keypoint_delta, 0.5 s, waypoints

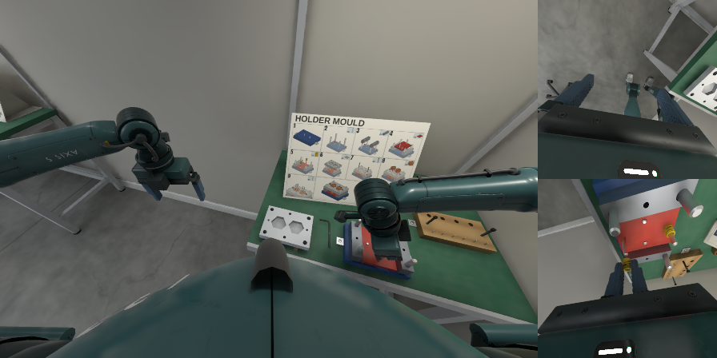R 301 450 166, 50 85 -15, 28 0 96, 14. L -243 393 295, 0 100 0, 100 0 -1, 110. Base. Camera 553, 0 74 67, 100 0 0

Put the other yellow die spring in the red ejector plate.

R501512500504500514496500487 L500500500 B500500500
